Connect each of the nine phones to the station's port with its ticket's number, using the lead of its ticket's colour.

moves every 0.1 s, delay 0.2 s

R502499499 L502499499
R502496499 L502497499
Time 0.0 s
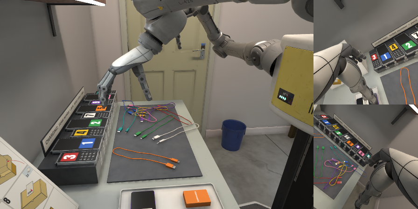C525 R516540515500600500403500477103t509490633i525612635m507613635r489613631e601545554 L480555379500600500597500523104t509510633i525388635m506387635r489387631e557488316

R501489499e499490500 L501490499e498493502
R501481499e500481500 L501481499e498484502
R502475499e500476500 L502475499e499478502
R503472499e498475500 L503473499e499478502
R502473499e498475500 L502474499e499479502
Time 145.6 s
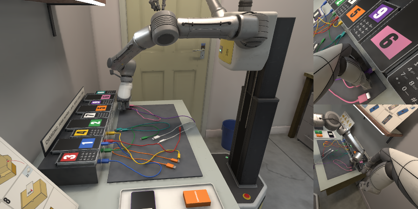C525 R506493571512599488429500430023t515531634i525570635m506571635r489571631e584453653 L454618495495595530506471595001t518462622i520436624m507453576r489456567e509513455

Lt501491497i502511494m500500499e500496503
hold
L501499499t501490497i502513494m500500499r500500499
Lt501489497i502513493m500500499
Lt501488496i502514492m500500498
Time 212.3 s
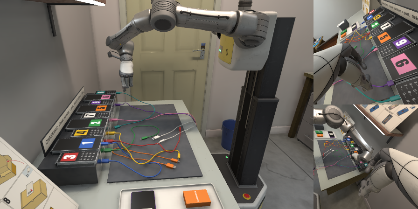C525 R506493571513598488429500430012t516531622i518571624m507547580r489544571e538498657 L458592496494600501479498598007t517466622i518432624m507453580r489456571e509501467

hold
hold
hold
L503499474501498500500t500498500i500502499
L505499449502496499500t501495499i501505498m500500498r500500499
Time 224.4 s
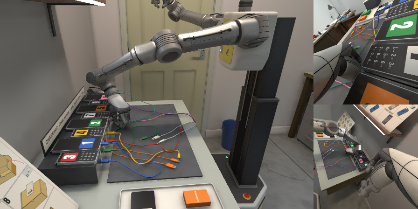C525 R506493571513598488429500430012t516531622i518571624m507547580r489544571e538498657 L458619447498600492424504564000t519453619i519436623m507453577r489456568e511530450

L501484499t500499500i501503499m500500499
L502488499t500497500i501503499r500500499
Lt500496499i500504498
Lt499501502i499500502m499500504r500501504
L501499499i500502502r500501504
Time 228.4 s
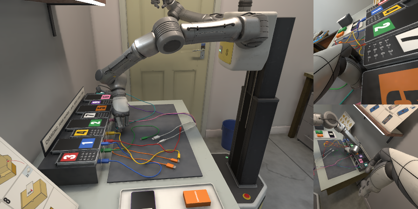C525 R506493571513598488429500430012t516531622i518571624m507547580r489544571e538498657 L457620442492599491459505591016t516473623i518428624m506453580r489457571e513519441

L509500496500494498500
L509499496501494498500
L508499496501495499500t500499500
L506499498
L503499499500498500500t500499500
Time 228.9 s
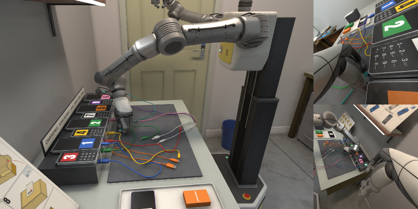C525 R506493571513598488429500430012t516531622i518571624m507547580r489544571e538498657 L462620440496600492449505586015t516471622i518428624m506453580r489457571e513520439

hold
hold
L502500502500495500500
L503500504500489500500
L503500505500486500500
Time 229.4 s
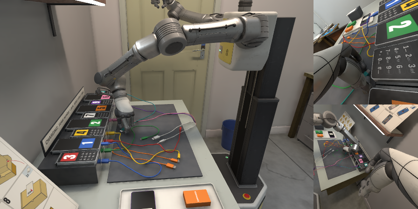C525 R506493571513598488429500430012t516531622i518571624m507547580r489544571e538498657 L463620440496600492446505584014t516471622i518428624m506453580r489457571e514520438

L503500504500486500500
L503500504501486500500
L502499504501486500500
L503500504500486500500
L503500504500487500500
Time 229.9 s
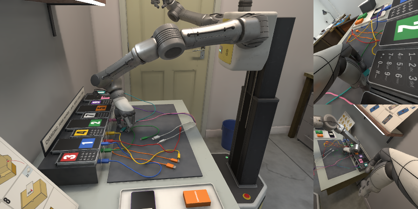C525 R506493571513598488429500430012t516531622i518571624m507547580r489544571e538498657 L464620442498600492428505569014t516470622i518428624m506453580r489457571e513525441

L502500503500492500500
hold
hold
Lt500499501i500502500
Lt501496500i501505500
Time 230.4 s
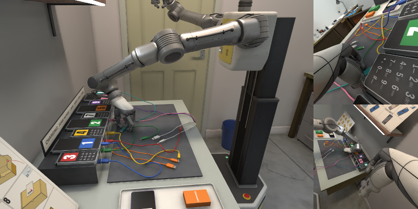C525 R506493571513598488429500430012t516531622i518571624m507547580r489544571e538498657 L464620444500600491417505555013t516470622i518428624m506453580r489457571e513529443

hold
Lt501495500i501505500
Lt501496500i500505500
Lt501496500i500505500
Lt501496500i500506499
Lt500496499i500505498
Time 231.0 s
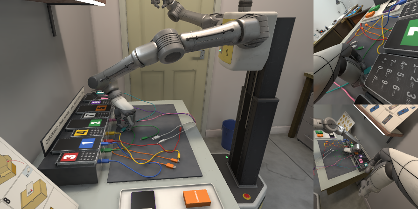C525 R506493571513598488429500430012t516531622i518571624m507547580r489544571e538498657 L464620444500600491417505555005t517465622i519433624m506453580r489457571e513529443

Lt501488495i502514493m500500497r500500497
Lt502479491i504521488
Lt502478490i505522487m500500496r500500497
Lt502477491m500500497r500500497
L502500500t502478491i503522488m501500497r500500497
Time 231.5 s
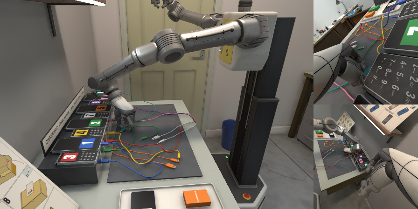C525 R506493571513598488429500430012t516531622i518571624m507547580r489544571e538498657 L464621444500600491417505555002t518462621i519436623m506453577r489457569e513529443

Lt502478491m500500497r500500497
L502499500t502478491m500500497r500499497
L501496499t502478491m500500497r500499497
L501491499t502478491i503522487m500500497r500499497
L504486501t502478491m500499497
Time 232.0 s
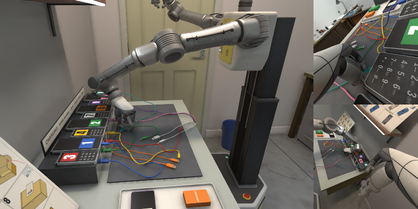C525 R506493571513598488429500430012t516531622i518571624m507547580r489544571e538498657 L464621444500600491417505555001t518462621i520436623m507453572r489456564e513529443

L506483502t502478491r500499498
L505488502t502478490m500499498
L503495500t502478490m500499499r500498499
Lt502478490
Lt502478491
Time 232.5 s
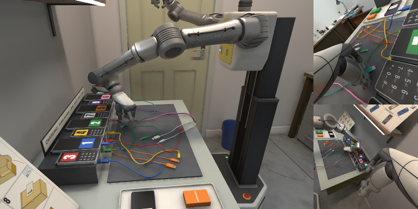C525 R506493571513598488429500430012t516531622i518571624m507547580r489544571e538498657 L465615444500600491417505555001t518462621i520436623m507452568r489455561e513523440

L501498500t502478491
L501489500t502478491
L502476500t502478491
L502463505500504500500t502478491
L501456511500510500500t502478490
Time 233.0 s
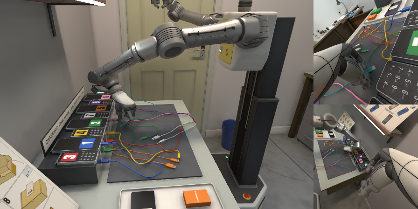C525 R506493571513598488429500430012t516531622i518571624m507547580r489544571e538498657 L465613445500600492417505555002t518462621i520436623m507451568r489453560e513522440

L500458524499517500500t502478490
L500465536498523500500t502478490e495469521
L499478547498525500500t502478491e493478530
L499490552498525500500t502478491e491488537
L499503554498526500500t502478491
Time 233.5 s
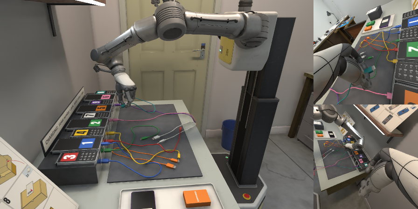C525 R506493571513598488429500430012t516531622i518571624m507547580r489544571e538498657 L465594454497600491432505573002t518462621i520436623m507451568r489453560e513505441

L499512551498526501500t502478491
L500525543499525501500t502478491
L500537533499524501500t502478490
L497544521500518501500t503478490
L494543511500511501500t503478490
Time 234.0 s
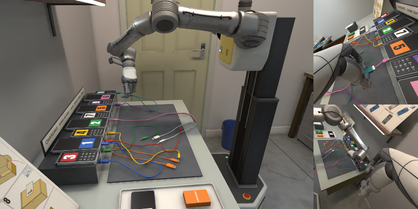C525 R506493571513598488429500430012t516531622i518571624m507547580r489544571e538498657 L463597481492599489473508596002t518462621i520436623m507451568r489453560e509503459

L490533503500505501500t502478491
L488520499t502478491
L491509498501500501500t503478491
Lt503478491
Lt503478490
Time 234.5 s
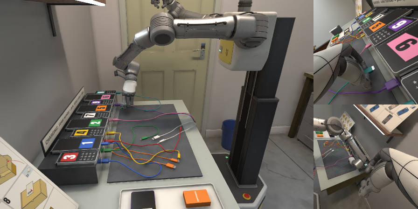C525 R506493571513598488429500430012t516531622i518571624m507547580r489544571e538498657 L459616488489599490492509599002t518462621i520436623m507451568r489453560e508516469

Lt503478490
Lt503478490
Lt503478491
L500499498t503478491
L499499498t503478491
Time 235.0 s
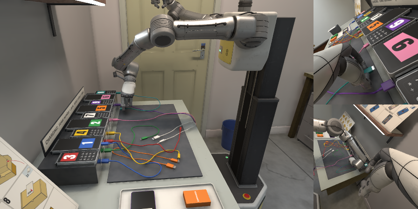C525 R506493571513598488429500430012t516531622i518571624m507547580r489544571e538498657 L458616488489599491492508599002t518462621i520436623m507451568r489453560e508517469

L498499498t503478491
L497499498t503478491
L496499497500500501500t503478490
L497500497t503478490
L497500498t503478490
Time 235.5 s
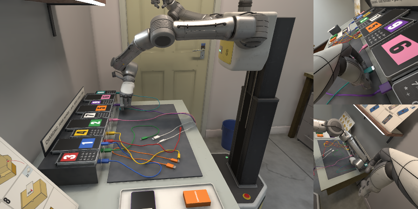C525 R506493571513598488429500430012t516531622i518571624m507547580r489544571e538498657 L456616487489599491492508599002t518462621i520436623m507451568r489453560e508517469

L497499498t503478491
L497499498t503478491
L497499498t503478491
L498499499t503478491
L498499499t503478490
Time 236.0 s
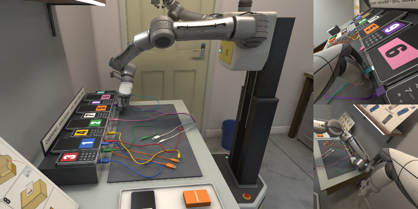C525 R506493571513598488429500430012t516531622i518571624m507547580r489544571e538498657 L453617486488599491492509599002t518462621i520436623m507451568r489453560e508518469

L498499499t503478490
L498499499t503478490
L498499498t503478491
L496499498t503478491
L495499498t503478491
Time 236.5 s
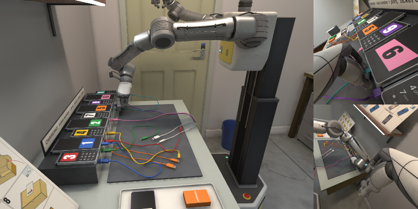C525 R506493571513598488429500430012t516531622i518571624m507547580r489544571e538498657 L452617486488599491492508599002t518462621i519436623m507451568r489453560e508519470

L494499498t503478491
L501500499t503478491
L502499499t503478491
Lt503478491
Lt503478490
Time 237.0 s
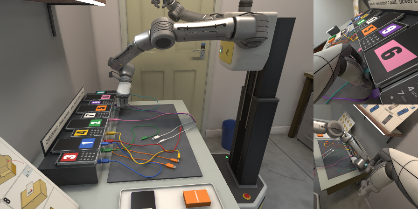C525 R506493571513598488429500430012t516531622i518571624m507547580r489544571e538498657 L452617486488599491492509599002t518462621i519436623m507451568r489453560e508520471

Lt503478490
Lt503478490
Lt503478491
L500499499t503478491
L498499498t503478491
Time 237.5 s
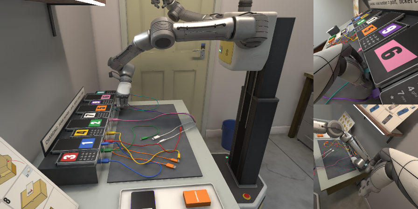C525 R506493571513598488429500430012t516531622i518571624m507547580r489544571e538498657 L452617486488599491492508599002t518462621i519436623m507451568r489453560e508519470

L497499498t503478491
L496499498t503478491
L495499498t503478491
L493500498t503478491
L493500498t503478491
L493500498t503478491
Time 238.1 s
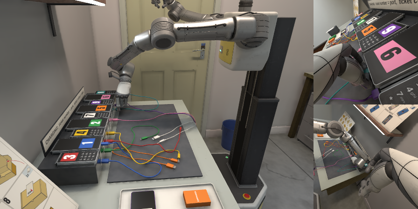C525 R507493571512598488429500430012t516531622i518571624m507547580r489544571e538498657 L451616486488599491492508599002t518462621i519436623m507451568r489453560e508520471

Lt503478491
Lt502478491
L495499498t502478491
Lt502478491
Lt502478491
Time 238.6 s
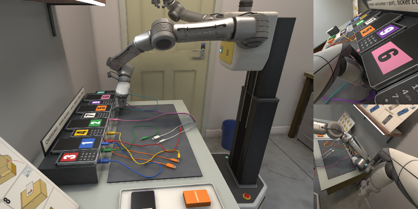C525 R507493571512598488429500430012t516531622i518571624m507547580r489544571e538498657 L450617486488599491492508599002t518462621i519436623m507451568r489453560e508521471

L496499499t501489496i502512494
L498499499t500501500i500501500
L499499499i500499500
L501499499
L503499499t500500499
Lt500501500i500500499
Lt499505500i499495500m500500501
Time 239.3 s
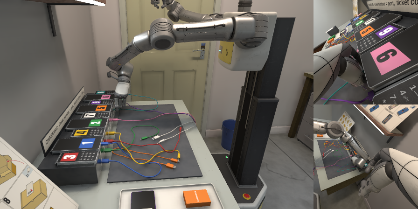C525 R506493571513598488429500430012t516531622i518571624m507547580r489544571e538498657 L449617486488599491492508599005t517464622i519434624m507451568r489453560e508520471

Lt499506501i499494500m500501506r500502505
Lm500502508
Lt500502501i500499500m500502508r500501506
Lt500502500m500500506r500501506
L504492500t500502500r500501505
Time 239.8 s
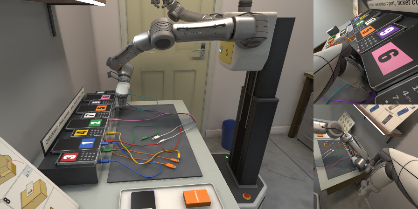C525 R506493571513598488429500430012t516531622i518571624m507547580r489544571e538498657 L450616486488599491492508599011t517468622i518428624m507453574r489455565e508520471

L509480501m500499503r500501504
L518467499
L528459495501498500500m500500501
L532457485501494499500t500499500
L532459473501491497500
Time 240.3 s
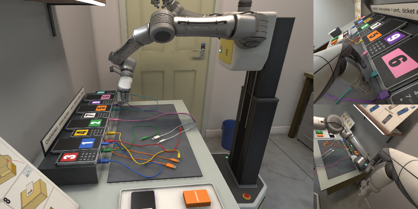C525 R506493571513598488429500430012t516531622i518571624m507547580r489544571e538498657 L455607486487599491492508599013t516470622i518429624m507453580r489456571e508512467

L533470463502489497500
L536485455503488497500
L539495451502487497500
L541499450502488496500
L541500450502488496500
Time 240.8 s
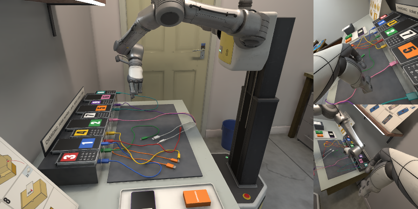C525 R506493571513598488429500430012t516531622i518571624m507547580r489544571e538498657 L473592470491599493475505597012t516469622i518429624m507453580r489456571e513495447

L541500450502488497500e523494455
L540504451503488498500e525497457
L540509452503488498500e526501459
L535520458502488497500
L527531467502489497500
